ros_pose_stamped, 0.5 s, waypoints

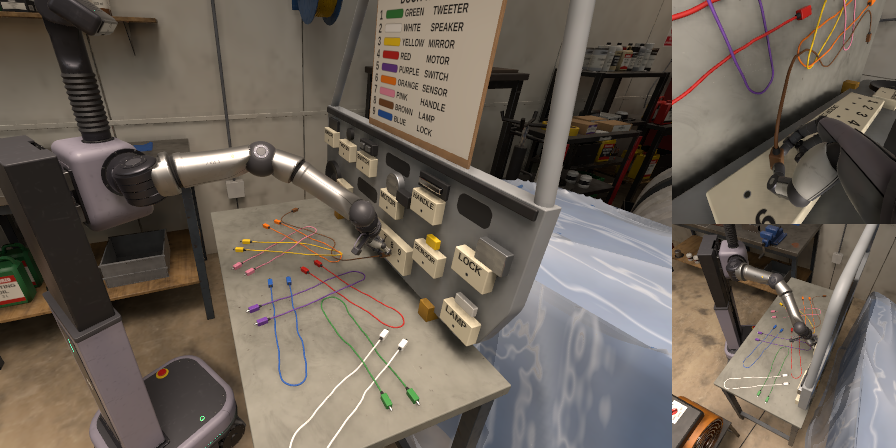R 536 -570 104, 43 -60 -68, 44 79 -42, 4, tips 11 26 91, 16 48 92, 6 37 52, -8 37 47. Base. Camera -236 -987 673, 69 55 -48, 63 -77 3
pose: {position: {x: 0.5363, y: -0.5704, z: 0.1044}, orientation: {x: 0.156, y: 0.904, z: -0.280, w: 0.284}}
gripper: {position: 0.0040}
thumb: {thumb_x: 0.0115, thumb_y: 0.0259, thumb_z: 0.0909}
index: {index_x: 0.0160, index_y: 0.0475, index_z: 0.0918}
middle: {middle_x: 0.0055, middle_y: 0.0374, middle_z: 0.0523}
ring: {ring_x: -0.0083, ring_y: 0.0366, ring_z: 0.0468}
base: {forward: 0.0000, left: 0.0000, turn_left: 0.000}

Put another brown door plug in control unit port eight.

pose: {position: {x: 0.5478, y: -0.5802, z: 0.1045}, orientation: {x: 0.156, y: 0.903, z: -0.281, w: 0.284}}
gripper: {position: 0.0000}
thumb: {thumb_x: 0.0164, thumb_y: 0.0488, thumb_z: 0.0762}
index: {index_x: 0.0203, index_y: 0.0257, index_z: 0.0737}
middle: {middle_x: 0.0055, middle_y: 0.0375, middle_z: 0.0523}
ring: {ring_x: -0.0083, ring_y: 0.0367, ring_z: 0.0469}
base: {forward: -0.0002, left: 0.0002, turn_left: 0.000}
